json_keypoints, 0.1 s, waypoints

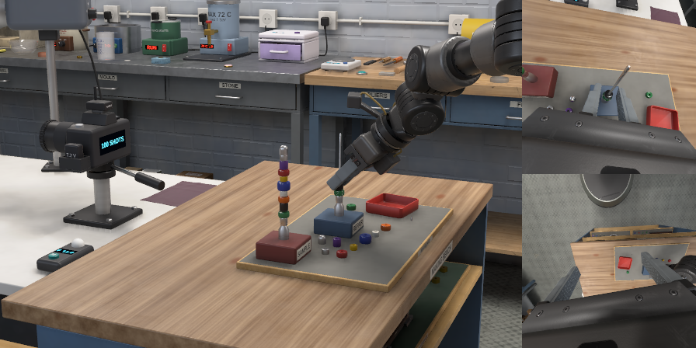R 449 -81 386, 0 0 -100, 0 100 0, 110. L 733 117 108, 67 -23 -71, -33 -94 0, 28. Camera 486 1609 517, 25 -94 -25, -97 -25 -1
{"right": {"points": [449.5, -81.4, 506.4, 449.5, -146.5, 386.5, 449.4, -16.5, 386.4]}, "left": {"points": [652.5, 144.6, 193.2, 724.6, 94.1, 108.2, 740.4, 139.7, 108.2]}}

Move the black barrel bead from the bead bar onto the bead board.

{"right": {"points": [449.6, -81.8, 506.4, 449.7, -146.8, 386.4, 449.6, -16.8, 386.4]}, "left": {"points": [652.1, 144.0, 193.2, 727.8, 103.8, 108.2, 736.5, 129.6, 108.1]}}
